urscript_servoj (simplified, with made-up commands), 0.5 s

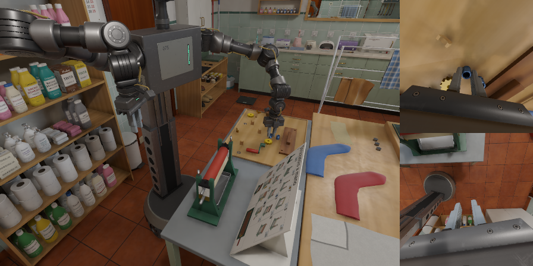R joints 143 62 -128 139 -80 22 -47, 349 -390 1230, 0 0 -100, 48 -88 0, 24. L joints 75 42 -117 80 -53 -5 86, 504 392 869, -1 0 -100, 68 73 0, 21. Torso joints 904. Base. Camera 948 -690 1614, -58 60 -55, 73 69 -3
right: servoj([2.4944, 1.0814, -2.2356, 2.4324, -1.3922, 0.3912, -0.8270])
right: rq_move(200)
left: servoj([1.3123, 0.7405, -2.0373, 1.3959, -0.9167, -0.0830, 1.4988])
left: rq_move(207)
set_torso([0.904])
set_base([0.000, 0.000, 0.0000])

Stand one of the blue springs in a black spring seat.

right: servoj([2.5001, 1.0836, -2.2350, 2.4303, -1.3964, 0.3969, -0.8316])
left: servoj([1.4593, 0.7625, -2.0570, 1.5800, -1.0155, -0.0866, 1.5429])
left: rq_move(216)
set_torso([0.902])
set_base([0.000, 0.000, -0.0001])
